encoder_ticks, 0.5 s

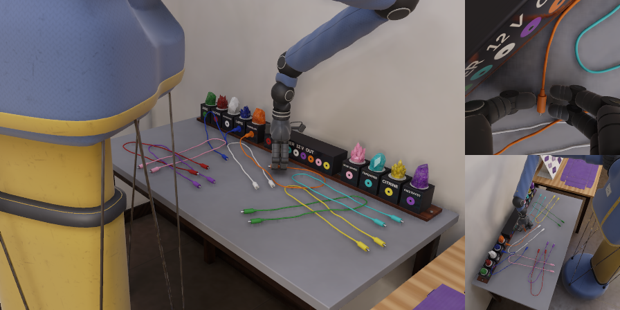R joints 75 45 -116 99 -55 -16 -57, 648 -306 11, 0 0 -100, -95 -32 0, 18, tips 0 -21 158, 15 20 160, -15 19 160. Torso joints 919. Base. Camera -837 -649 723, 86 30 -41, 34 -94 2
2897,2560,728,3171,1425,1863,1394,18,0,-21,158,15,20,160,-15,19,160,919,0,0,2048

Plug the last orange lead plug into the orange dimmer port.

2890,2557,721,3162,1441,1856,1390,18,0,-21,159,15,20,160,-15,19,160,919,0,0,2048
